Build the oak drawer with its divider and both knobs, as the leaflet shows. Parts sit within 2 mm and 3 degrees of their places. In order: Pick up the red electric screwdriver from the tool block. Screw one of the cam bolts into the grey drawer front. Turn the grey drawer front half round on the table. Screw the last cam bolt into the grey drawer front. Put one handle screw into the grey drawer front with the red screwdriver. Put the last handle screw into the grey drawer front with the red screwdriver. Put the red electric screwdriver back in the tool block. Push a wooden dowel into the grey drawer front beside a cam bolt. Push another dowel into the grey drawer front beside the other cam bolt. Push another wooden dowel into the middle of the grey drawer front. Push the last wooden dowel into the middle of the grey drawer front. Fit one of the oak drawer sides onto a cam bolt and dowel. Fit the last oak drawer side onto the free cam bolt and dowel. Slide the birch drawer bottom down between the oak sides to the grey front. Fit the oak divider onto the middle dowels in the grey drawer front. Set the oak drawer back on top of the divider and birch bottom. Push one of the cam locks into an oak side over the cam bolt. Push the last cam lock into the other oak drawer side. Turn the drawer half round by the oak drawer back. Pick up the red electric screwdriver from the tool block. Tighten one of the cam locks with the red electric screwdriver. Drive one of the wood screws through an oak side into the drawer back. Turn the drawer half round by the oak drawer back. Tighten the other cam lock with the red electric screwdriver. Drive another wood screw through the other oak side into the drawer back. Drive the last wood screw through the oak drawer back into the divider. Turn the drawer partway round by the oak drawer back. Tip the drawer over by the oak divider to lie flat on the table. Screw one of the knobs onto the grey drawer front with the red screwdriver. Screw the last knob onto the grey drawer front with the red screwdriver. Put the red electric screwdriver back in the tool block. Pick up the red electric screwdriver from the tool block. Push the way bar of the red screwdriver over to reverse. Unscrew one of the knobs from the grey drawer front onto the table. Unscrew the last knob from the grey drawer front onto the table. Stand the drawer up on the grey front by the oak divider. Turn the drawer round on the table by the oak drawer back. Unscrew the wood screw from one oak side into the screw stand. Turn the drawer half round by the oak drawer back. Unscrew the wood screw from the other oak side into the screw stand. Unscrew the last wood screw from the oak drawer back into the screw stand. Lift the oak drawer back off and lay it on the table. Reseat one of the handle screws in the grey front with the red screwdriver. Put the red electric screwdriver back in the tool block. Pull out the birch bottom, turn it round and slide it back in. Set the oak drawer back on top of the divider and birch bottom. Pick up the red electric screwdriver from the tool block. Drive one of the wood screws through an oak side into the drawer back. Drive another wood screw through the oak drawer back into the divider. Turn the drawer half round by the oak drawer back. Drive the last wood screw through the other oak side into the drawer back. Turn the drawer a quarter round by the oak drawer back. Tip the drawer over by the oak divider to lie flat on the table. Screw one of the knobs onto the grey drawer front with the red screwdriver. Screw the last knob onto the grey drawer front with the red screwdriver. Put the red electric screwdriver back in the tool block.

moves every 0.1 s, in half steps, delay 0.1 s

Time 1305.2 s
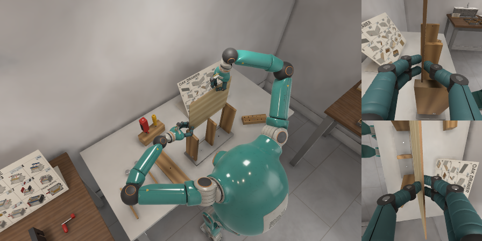C554 R543728471485598509436484575000t500493644i512506646m488506646e622696468 L508776442570532563566504425001t500511645i512492646m488493646e439752335

Lt500508500i500491500m500491500
hold
Lt500504501
Lm500497501
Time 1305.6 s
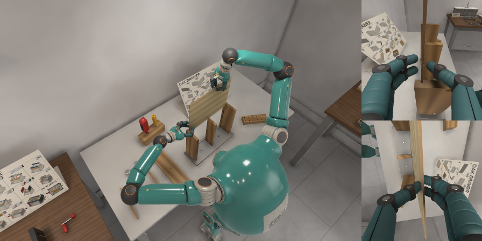C554 R543728471485598509436484575000t500493644i512506646m488506646e622696468 L508776442570532563566504425016t500518645i512485646m488485646e439752335

hold
Rt500533477i500463471m500466477
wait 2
R500506500 L493498494t500509500i500492501m500492500
R500514500 L485494486t500517500i500483501m500483500
R500526500 L471488473t500520500i500480500m500480500
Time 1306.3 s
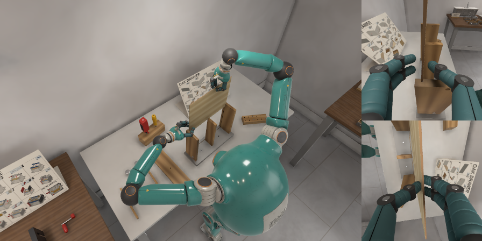C554 R543729471485598509436484575000t500493644i512506646m488506646e622697468 L507775441570532563566504425025t500522646i512480647m488479647e439752334

R500534500 L460480462
R500542498 L454480458
R500546498 L457480463
R500550500 L468486472
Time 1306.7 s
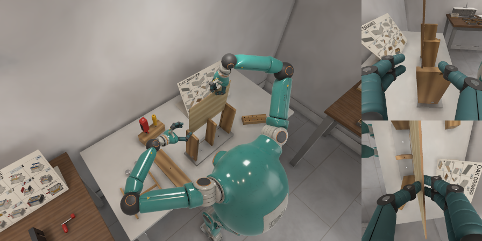C554 R543735471485598509436484575000t500493644i512506646m488506646e623699470 L500772434570532564566504425058t500538646i512463647m488463647e441750324

R500548500 L482490481
R500548500 L492496492
R500546500
R500546500 L500500500
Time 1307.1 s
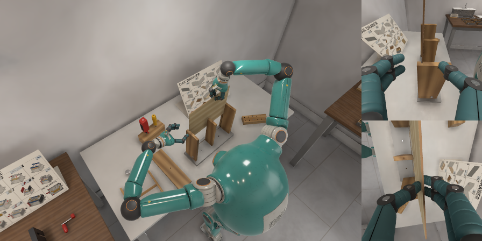C554 R543746471485598509436484575000t500493644i512506646m488506646e625702473 L495770430570532564566504425060t500539646i512462646m488462647e442749318

R500540500
R500528498
R500518498
hold
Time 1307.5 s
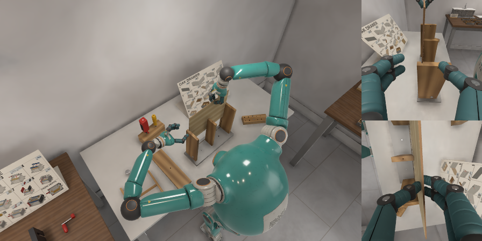C554 R543755471485598509436484575000t500493644i512506646m488506646e625705475 L495770430570532563566504425060t500539646i512462646m488462647e442749319

R500502500
hold
hold
R502516500
R502534500
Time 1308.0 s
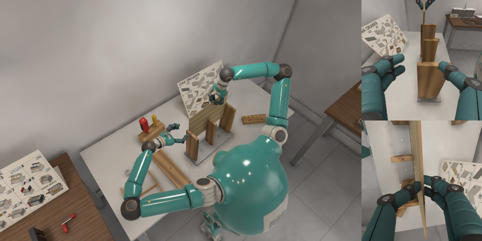C554 R543756471485598509436483575000t500493644i512506646m488506646e625706475 L495770430570532563566504425060t500539646i512462646m488462647e442749319

R500550500
R500558498
R500558498
R500556498e498512508
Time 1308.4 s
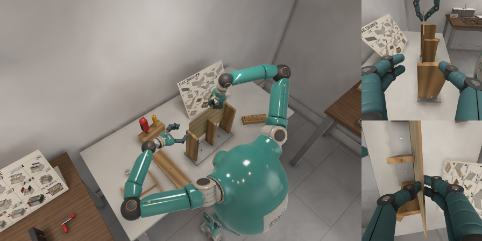C554 R543767471485598509436484575000t500493644i512506646m488506646e625709477 L495770430570532563566504425060t500539646i512462646m488462647e442749319

R502558499e498512508
R502558499e496514509
R502552499498498501500
R500542498
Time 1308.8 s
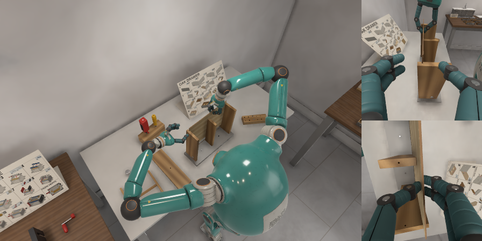C554 R543780471485599509436484575000t500493644i512506646m488506646e625712479 L495770430570532563566504425060t500539646i512462646m488462647e442749319

R500524498
hold
hold
hold
R502500500
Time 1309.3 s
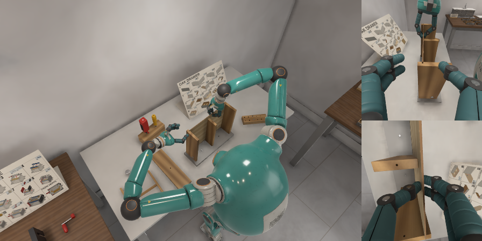C554 R543784471485599508436484575000t500493644i512506646m488506646e624714481 L495770430570532563566504425060t500539646i512462646m488462647e442749319

R502504500
R500508500
R500510500
R500510500
